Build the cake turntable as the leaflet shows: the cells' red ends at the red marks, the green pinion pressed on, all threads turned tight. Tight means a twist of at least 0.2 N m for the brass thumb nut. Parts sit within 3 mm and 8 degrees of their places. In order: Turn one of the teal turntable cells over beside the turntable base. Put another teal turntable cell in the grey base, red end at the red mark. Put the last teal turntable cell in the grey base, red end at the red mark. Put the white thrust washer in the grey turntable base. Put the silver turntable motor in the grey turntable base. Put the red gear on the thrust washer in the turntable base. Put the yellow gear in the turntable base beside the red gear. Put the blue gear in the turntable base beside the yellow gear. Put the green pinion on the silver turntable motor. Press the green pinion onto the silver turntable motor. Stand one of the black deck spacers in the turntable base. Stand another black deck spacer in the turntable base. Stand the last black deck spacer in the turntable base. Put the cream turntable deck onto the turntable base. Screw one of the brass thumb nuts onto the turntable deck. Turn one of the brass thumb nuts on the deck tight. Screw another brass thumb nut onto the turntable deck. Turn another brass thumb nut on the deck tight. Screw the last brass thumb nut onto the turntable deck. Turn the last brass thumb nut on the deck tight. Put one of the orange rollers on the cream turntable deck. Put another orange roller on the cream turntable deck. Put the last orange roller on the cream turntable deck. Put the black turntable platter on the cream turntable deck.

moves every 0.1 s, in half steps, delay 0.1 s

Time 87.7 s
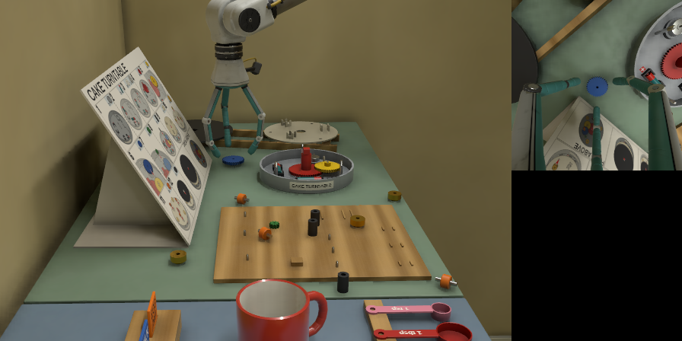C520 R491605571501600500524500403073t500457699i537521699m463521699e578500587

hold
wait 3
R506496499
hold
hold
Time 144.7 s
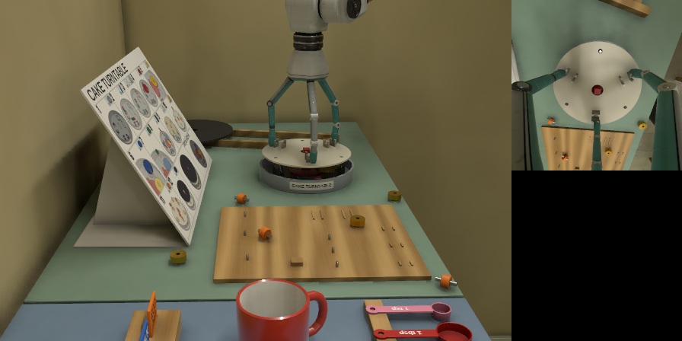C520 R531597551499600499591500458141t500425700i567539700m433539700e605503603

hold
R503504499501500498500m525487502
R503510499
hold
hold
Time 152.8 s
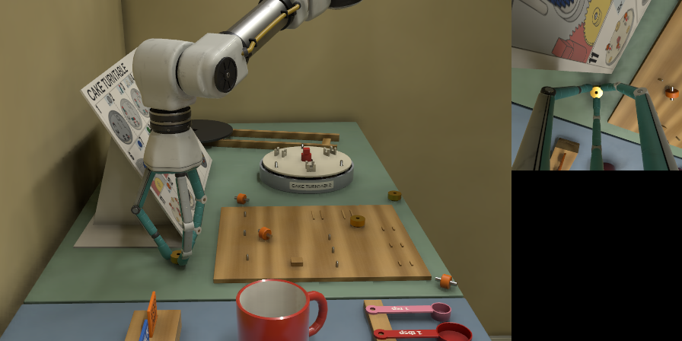C520 R474611459500600500599500489020t500484698i514507699m485508699e542509516

R509426512e498462529
R521408531e500448554
R537414565500496500500e509444592
R552438595500490500500
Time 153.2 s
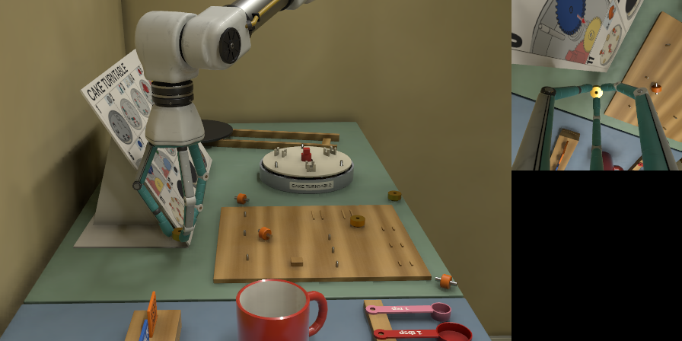C520 R476599462499600500599501489020t500484698i513507699m485508699e542503521

R561466618501478498500
R566484625501468498500
R565492627501460498500
R566496625499458497500i488495496
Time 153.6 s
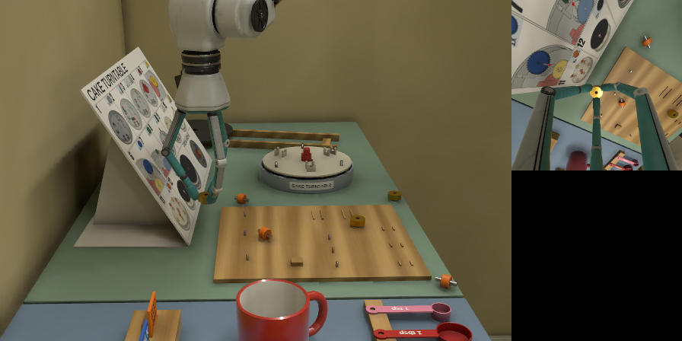C520 R485594481499600500600501502020t500484698i513507699m485508699e546497543

R566496625499456497500e561496618
R568498626501456498500e571496617
R568498626500456500500e575496610
R568498626500456500500e581504604
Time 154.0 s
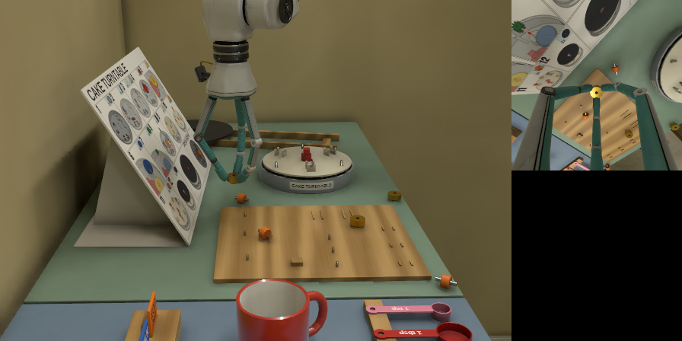C520 R496593503500600500596501528020t500484698i513508699m485508699e557497565

R566496625501456498500
R567496624501458498500
R565498623501464498500
R562500616500472500500
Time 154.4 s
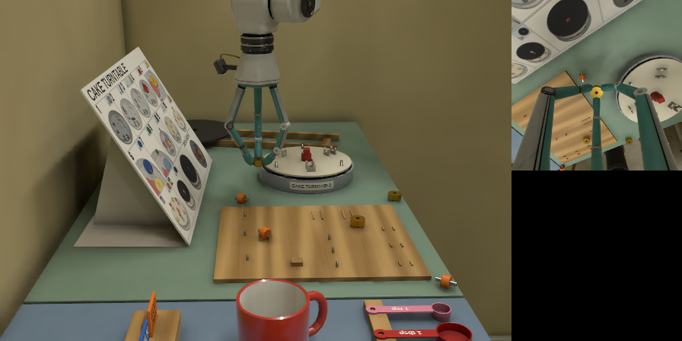C520 R507593525500600500586500551020t500484698i513508699m485508699e572497582

R549508592
R535518561500492500500
R517516529
hold
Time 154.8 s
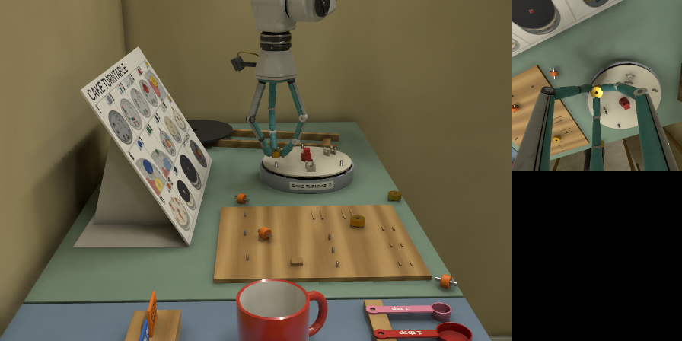C520 R515596540500600499581501559020t500484698i513508699m485508699e586500593

hold
hold
R504498498
hold
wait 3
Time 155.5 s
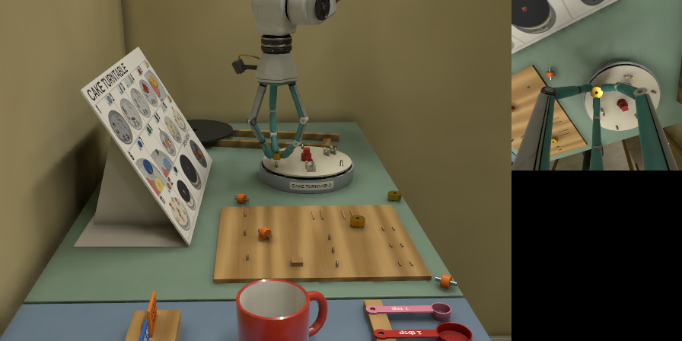C520 R515597540500600499580500559020t500484698i513508699m485508699e587500594

hold
R501504498
R500510500
R500514500
R503512499
R503506499
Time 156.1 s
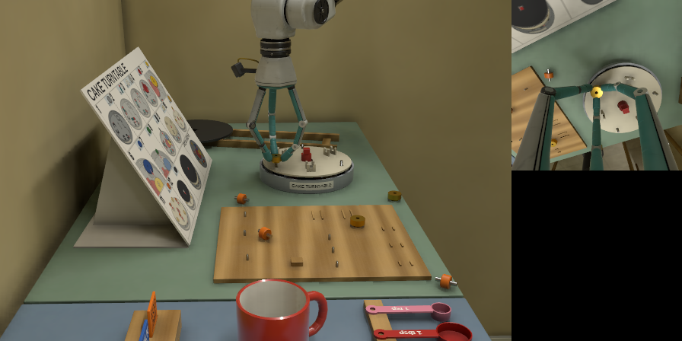C520 R515599540500600499581500559020t500484698i513508699m485508699e586500593

hold
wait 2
R504502498
R504504498
hold
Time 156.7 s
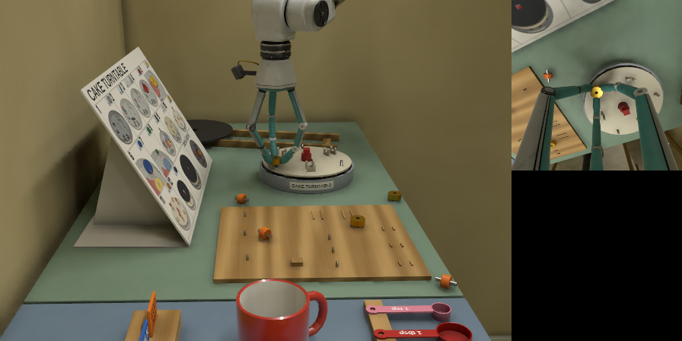C520 R515600541500600499581500559020t500484698i513508699m485508699e586500593

hold
hold
R503500499500548500500
R503500499500598500500
